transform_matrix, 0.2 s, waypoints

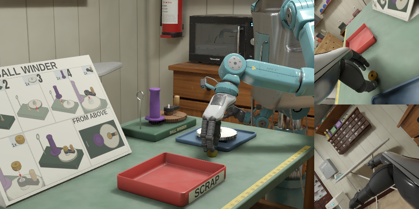R 220 -386 745, 89 46 5, 42 -86 29, 96, tips 15 -12 123, 21 106 124, 4 106 125. L 407 572 884, 1 0 -100, -48 -88 0, 45, tips 15 -19 124, 21 -80 125, 4 -78 125. Base. Camera 612 1784 1270, -4 -97 -22, -100 5 0
right matrix: -0.176 0.425 0.888 0.220 0.233 -0.859 0.457 -0.386 0.956 0.288 0.052 0.745; gripper: 0.096; thumb: 0.015 -0.012 0.123; index: 0.021 0.106 0.124; middle: 0.004 0.106 0.125
left matrix: 0.876 -0.482 0.005 0.407 -0.482 -0.876 0.000 0.572 0.005 -0.002 -1.000 0.884; gripper: 0.045; thumb: 0.015 -0.019 0.124; index: 0.021 -0.080 0.125; middle: 0.004 -0.078 0.125
base: 0.000 0.000 0.000

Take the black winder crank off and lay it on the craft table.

right matrix: -0.177 0.425 0.888 0.220 0.233 -0.859 0.457 -0.386 0.956 0.288 0.053 0.745
left matrix: 0.800 -0.600 0.004 0.388 -0.600 -0.800 -0.001 0.540 0.004 -0.002 -1.000 0.914; gripper: 0.031; thumb: 0.016 -0.024 0.123; index: 0.021 -0.076 0.125; middle: 0.004 -0.075 0.125
